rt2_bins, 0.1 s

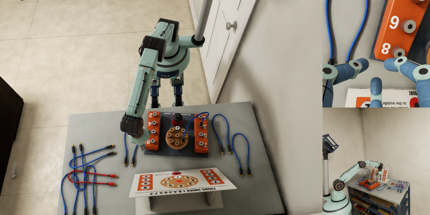R 583 -181 122, -9 10 -99, 38 92 6, 27, tips 0 -21 146, 18 11 146, -19 11 146. Base. Camera 1010 -122 1213, -49 4 -87, 8 100 0

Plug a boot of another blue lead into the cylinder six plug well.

0 141 117 126 124 124 140 208 128 128 128 128 128 128 128 128 128 128 128 128
